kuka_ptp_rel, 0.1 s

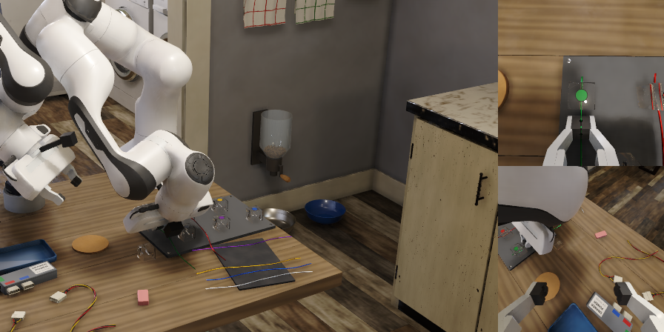R joints -16 -30 76 156 164 15 50, 345 -66 1072, 61 47 -64, 62 -79 1, 80. L joints 97 56 -64 134 59 85 -24, 340 170 913, -64 7 -77, 11 99 0, 1. Camera 1770 -832 1823, -68 61 -40, 65 76 4

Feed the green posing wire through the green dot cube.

L: PTP_REL {A1 0.09, A2 -0.07, A3 -0.02, A4 0.08, A5 0.00, A6 -0.02, A7 0.03}
L: GRIP(3.4)
